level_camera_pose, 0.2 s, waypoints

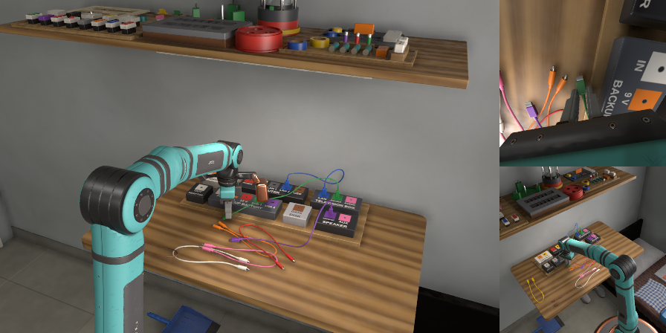R -68 836 1200, 0 100 0, -1 0 100, 15. Base. Camera 864, 0 48 88, 100 -1 0
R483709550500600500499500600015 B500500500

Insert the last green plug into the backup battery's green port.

R483703550500600500499500600000
